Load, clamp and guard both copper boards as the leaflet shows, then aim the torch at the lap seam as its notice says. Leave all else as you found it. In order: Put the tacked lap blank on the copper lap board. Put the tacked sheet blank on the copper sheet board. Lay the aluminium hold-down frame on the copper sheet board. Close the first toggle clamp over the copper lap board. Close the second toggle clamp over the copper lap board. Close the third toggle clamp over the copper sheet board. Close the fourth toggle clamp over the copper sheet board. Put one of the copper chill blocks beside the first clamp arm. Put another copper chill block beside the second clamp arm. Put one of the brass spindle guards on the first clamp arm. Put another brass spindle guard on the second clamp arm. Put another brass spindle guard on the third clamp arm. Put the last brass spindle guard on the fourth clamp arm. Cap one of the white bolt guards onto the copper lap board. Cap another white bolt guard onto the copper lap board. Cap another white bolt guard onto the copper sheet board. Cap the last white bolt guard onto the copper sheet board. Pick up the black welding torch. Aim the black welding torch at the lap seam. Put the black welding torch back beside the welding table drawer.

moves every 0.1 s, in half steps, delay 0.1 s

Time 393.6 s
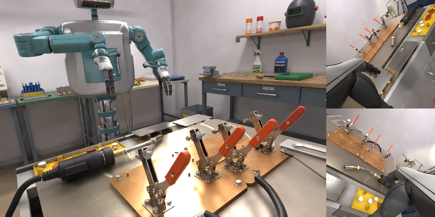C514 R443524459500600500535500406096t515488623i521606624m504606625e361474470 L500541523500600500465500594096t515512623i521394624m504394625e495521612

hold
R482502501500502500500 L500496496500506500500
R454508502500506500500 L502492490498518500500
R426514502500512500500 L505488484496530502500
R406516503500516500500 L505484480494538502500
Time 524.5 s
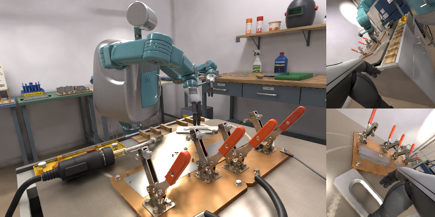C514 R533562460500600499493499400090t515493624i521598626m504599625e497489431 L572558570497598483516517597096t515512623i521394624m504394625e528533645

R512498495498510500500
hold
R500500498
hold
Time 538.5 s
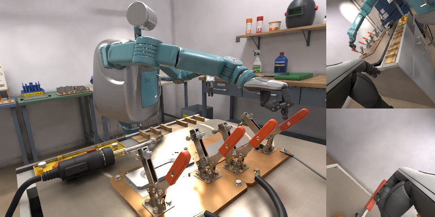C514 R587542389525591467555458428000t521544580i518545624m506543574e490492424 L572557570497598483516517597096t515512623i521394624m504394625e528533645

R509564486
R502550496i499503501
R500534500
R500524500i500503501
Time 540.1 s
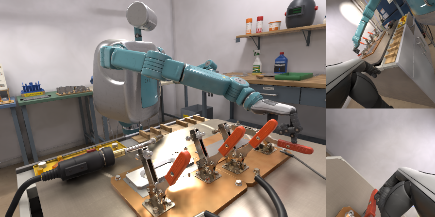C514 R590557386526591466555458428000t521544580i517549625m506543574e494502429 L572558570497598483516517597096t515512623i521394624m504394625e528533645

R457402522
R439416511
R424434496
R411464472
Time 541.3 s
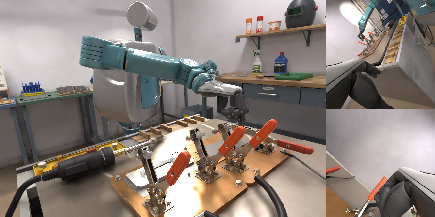C514 R547541377526591466555458428000t521544580i517548625m506543574e449490408 L572558570497598483516517597096t515512623i521394624m504394625e528534645

R464506548
R498504506
R530500461i500498499
R553496432
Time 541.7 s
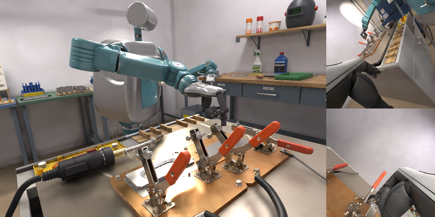C514 R540542385526590466555457428000t521544580i517549625m506543574e444491408 L572557570497598483516518597096t515512623i521394624m504394625e528533645

R562496421
R564496417
R560504421e571500513
R543532444e561512513
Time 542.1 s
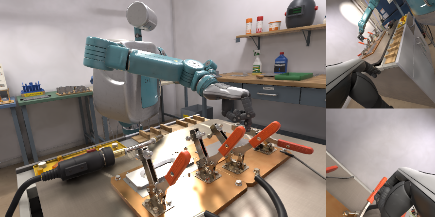C514 R551542371525591467555458428000t521544580i517548624m506543574e455491409 L572557570497598483516517597096t515512623i521394624m504394625e528533645

R521560471i499504502e544526510
R509568488
R504552496
R500532500i500499500
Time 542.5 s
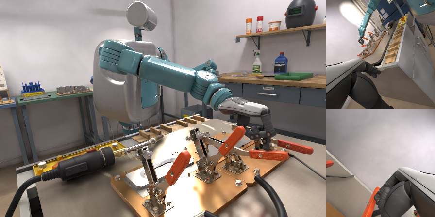C514 R558551362525591467555458428000t521544580i517548625m506543574e465495411 L572558570497598483516517597096t515512623i521394624m504394625e528533645

R500522500
R500524500
R500528500
R500532500
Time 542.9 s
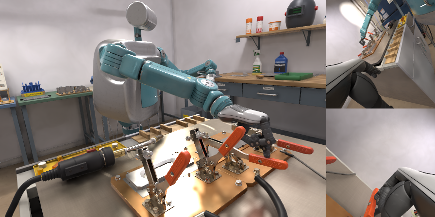C514 R558555361527590466555457428000t521544580i517549625m506543574e466497412 L572557571497598483516518597096t515512623i521394624m504394625e528533645

R500534500
R500534500
Ri500498499
Ri500499500
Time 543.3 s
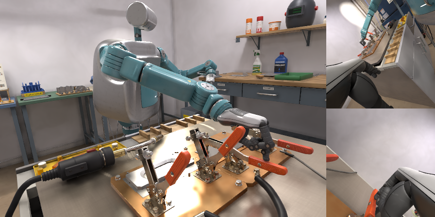C514 R558559361526590466555457428000t521544580i517548625m506543574e466499412 L572558570497598483516518597096t515512623i521394624m504394625e528533645

hold
R500506500
R494478504502492502500
R486444509500486502500
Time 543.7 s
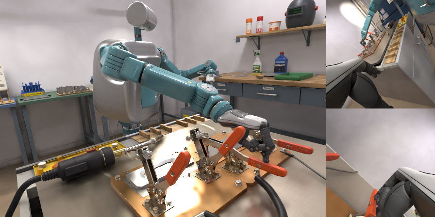C514 R558559361526590466555457428000t521544580i517548625m506543574e466499412 L572557570497598483516518597096t515512623i521394624m504394625e528533645

R469416521500488500500e437452483
R454412534500492500500
R440418539i500501500
R428430533
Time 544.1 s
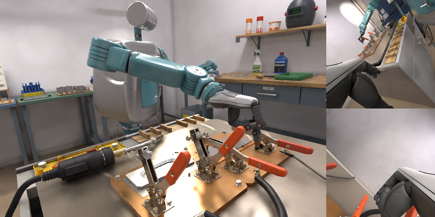C514 R552544366528590468561457433000t521544580i517547624m506543574e454491409 L572557570497598483516518597096t515512623i521394624m504394625e528533645

R414458506
R407490479502500500500
R419526476
R438548493
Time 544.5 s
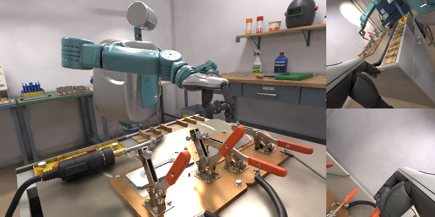C514 R537534369528590468561457433000t521544580i517548624m506543574e434490408 L572557570497598483516518597096t515512623i521394624m504394625e528533645

R449542526
R449522554
R453508560
R464506546i499502501
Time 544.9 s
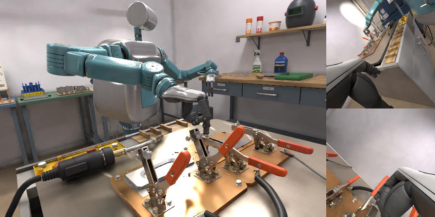C514 R523542372529590469561457433000t521544580i517550625m506543574e422493410 L572557570497598483516518597096t515512623i521394624m504394625e528533645

R496504504
R530502461
R553498432i501495498
R562496421i501495499e573484482
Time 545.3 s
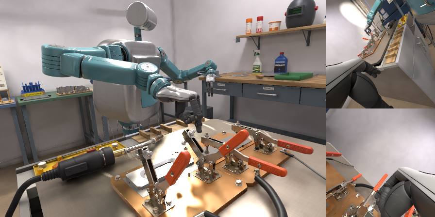C514 R521542374529591469561458433000t521544580i516552626m506543574e421493411 L572557570497598483516517597096t515512623i521394624m504394625e528533645

R564496417
R560502421i500499500
R541534446
R522560469i500501500
